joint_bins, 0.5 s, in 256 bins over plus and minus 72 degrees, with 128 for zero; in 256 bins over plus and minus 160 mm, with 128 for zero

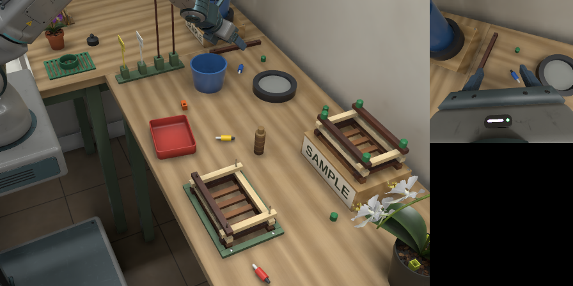R joints 6 47 20 97 -135 4 -65, 733 124 90, 62 23 -75, 36 -93 2, 81. Torso joints 539. Base. Camera 129 -933 828, 34 64 -69, 89 -46 1

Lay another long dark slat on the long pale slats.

126 134 130 123 126 127 125 188 128 128 128 128
